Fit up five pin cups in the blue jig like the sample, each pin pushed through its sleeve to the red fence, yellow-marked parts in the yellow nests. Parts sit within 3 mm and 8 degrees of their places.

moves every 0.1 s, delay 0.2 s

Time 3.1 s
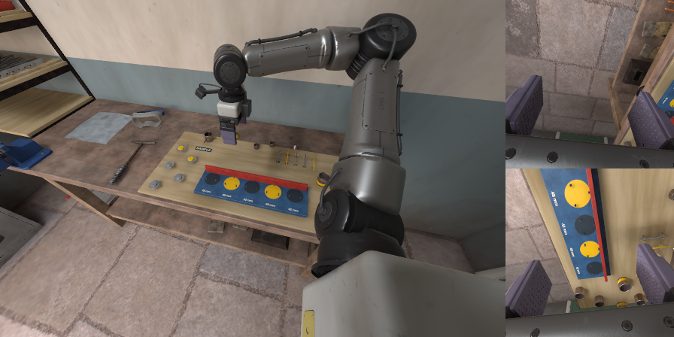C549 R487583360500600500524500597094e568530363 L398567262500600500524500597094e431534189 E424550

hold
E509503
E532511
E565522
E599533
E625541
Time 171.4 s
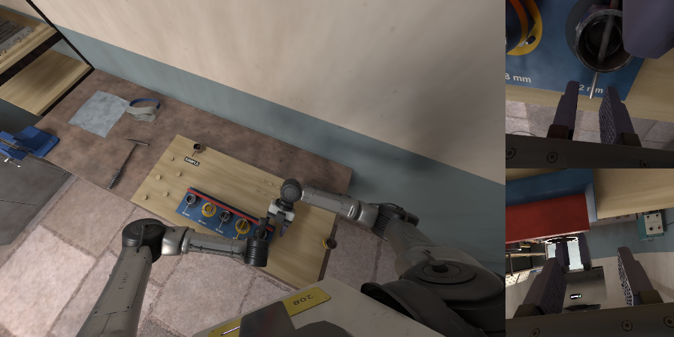C568 R525682256471564429594504465058e616638260 L503694241500600500591500458026e423633248 E481569

R553507489524477502500 L517479518e516492517
R553507490524477501500 L531485532500500500500e528493520
R553507491525477501500 L540493541e537493520
R552508491525478501500 L543498546e542494518
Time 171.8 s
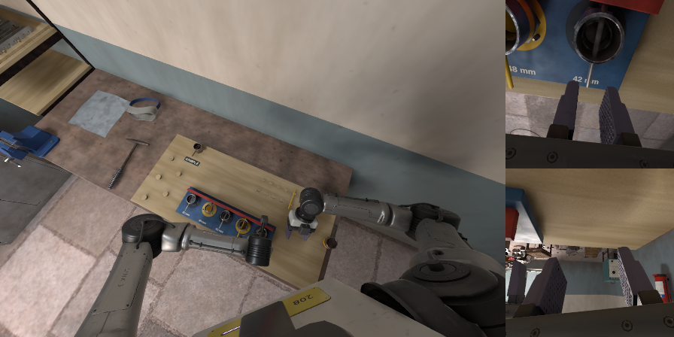C568 R547684251489585448599513499058e632624258 L507686245500600499591500458026e429629255 E481569

R552508491524478501500 L544500547e544493517
R549507491523478501500 L544503547e545493514
R544506493522480501500 L542507545e546493510
R533507494517484501500 L536512539
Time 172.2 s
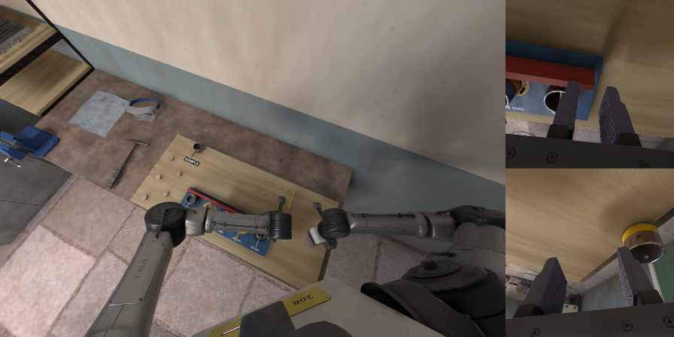C568 R569687247499598479593508535058e645607254 L525686264499600499591500458026e447627262 E481569

R520511497510491501500 L528518530
R508511499505496501500 L517521520
L508519510501500499500
L502514503
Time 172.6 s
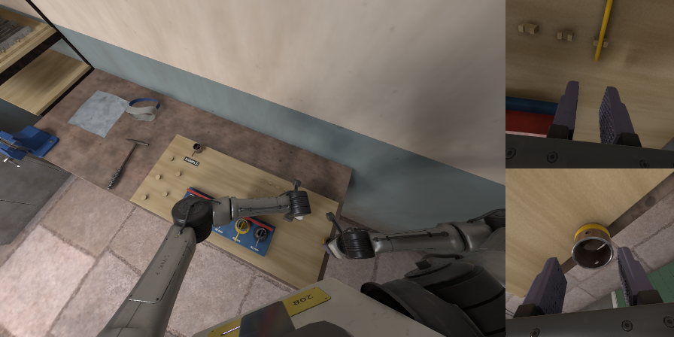C568 R581691245500600499585500553058e649600251 L539691279499600499591500458026e463626262 E481569

hold
L499502500
hold
hold
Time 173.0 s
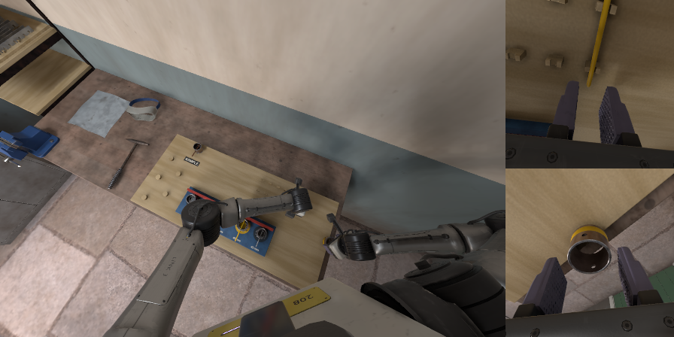C568 R581692245500600500584500554058e649600251 L540696280500600500591500458026e464627261 E481569

R499507501500497500500 L499506500500500500492
R499513501499494499500 L498512499
R499515500 L498513499
R500512500500498500500 L499510500
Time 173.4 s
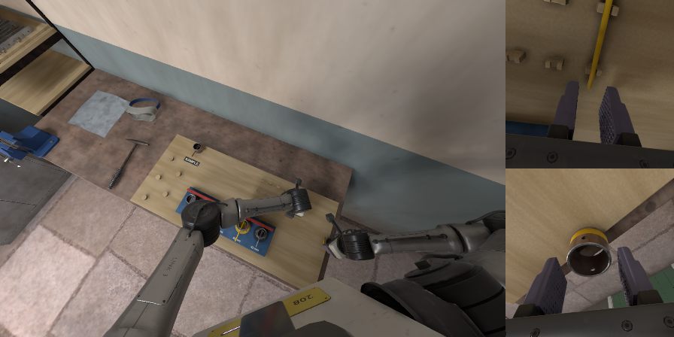C568 R581694246500600500582500557058e649603251 L540698280500600500591500458026e464628260 E481569

L501506500
R500502500
L500500500
hold
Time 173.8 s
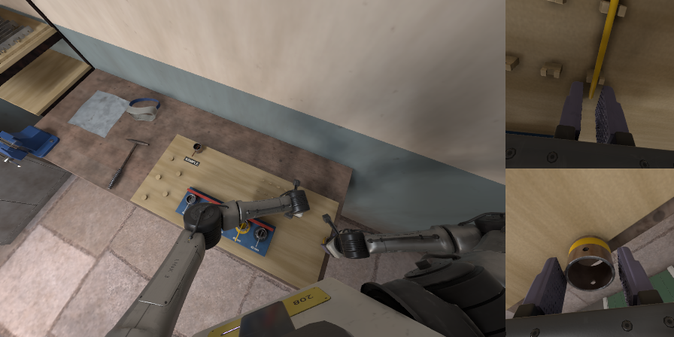C568 R581698246500600500581500559058e648605250 L540701280500600500591500458018e465629259 E481569

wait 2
R501500500500500500460 L500500500501499500482
R500500500500500500460
R500500500500500500460 L500500500500500500500
hold
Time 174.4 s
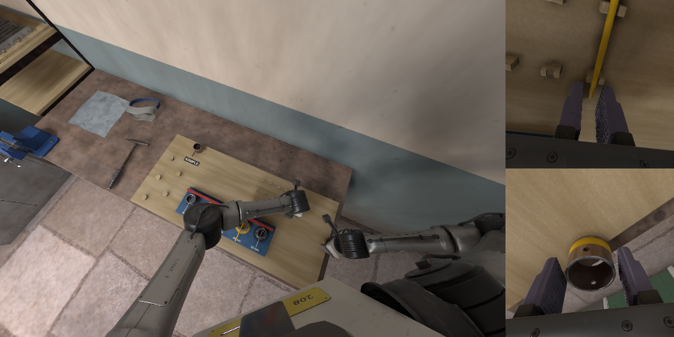C568 R581698246500600500581500558058e648605250 L540701280500600501591500459018e465629259 E481569

R500500500500500500460 L500500500
R500500500500500500490
R500500500500500500490 L500494500
R500500500500500500490 L499484500
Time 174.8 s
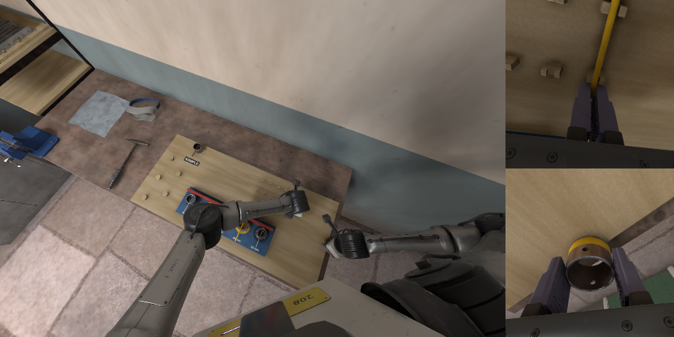C568 R581698246500600500581500558048e648605250 L540701280500600500591500458004e465629259 E481569

R500495500 L491474497e483490511
R500485500 L476468491
R493474502500502500500 L459471484
R483466504500506500500 L445480478
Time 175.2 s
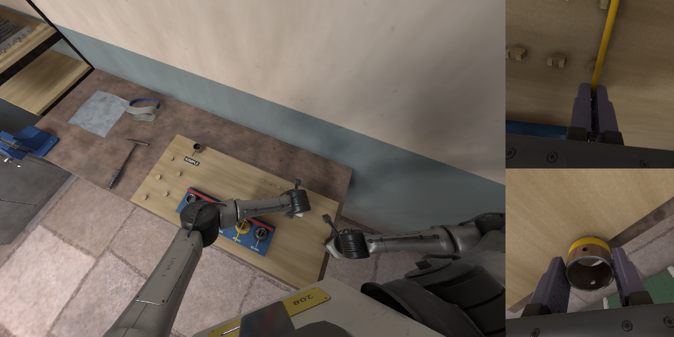C568 R581696246500600500581500558048e648603251 L537693279500600501591500458004e457626263 E481569

R467468508500510500500 L437489475e435495494
R450480514500512500500 L435495475e435494489
R439490517500513500500 L434499475e436493483
R436493517500514500500 L434501473e437492478
